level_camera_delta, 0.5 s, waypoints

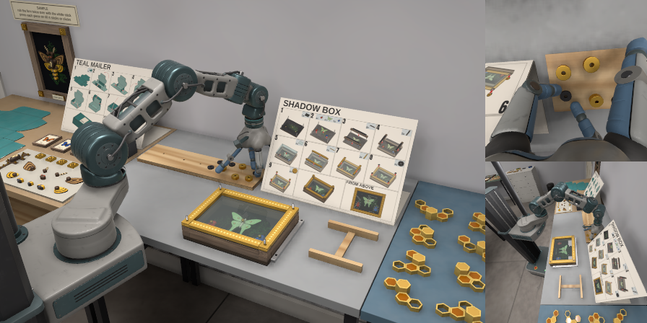R 11 813 1419, 0 100 0, -20 1 98, 30, tips 0 -24 158, 124 0 138, 0 25 157, -124 0 138. Base. Camera 846, -2 48 88, 100 4 0

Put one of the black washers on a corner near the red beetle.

R500500500500500500490t500505500i500500499m500495500r500500500 B500500500
